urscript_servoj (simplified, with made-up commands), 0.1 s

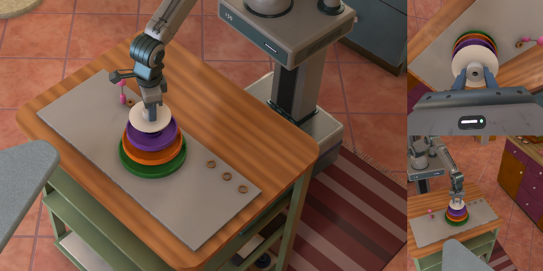R joints -19 47 -5 69 3 64 39, 687 147 189, 0 0 -100, -42 -91 0, 39. Torso joints 528. Camera 1398 1141 1577, -43 -47 -77, -76 65 3
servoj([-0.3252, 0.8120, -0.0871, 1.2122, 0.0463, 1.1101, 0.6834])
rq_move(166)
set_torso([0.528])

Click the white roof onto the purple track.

servoj([-0.3279, 0.8150, -0.0871, 1.2161, 0.0464, 1.1026, 0.6861])
rq_move(189)
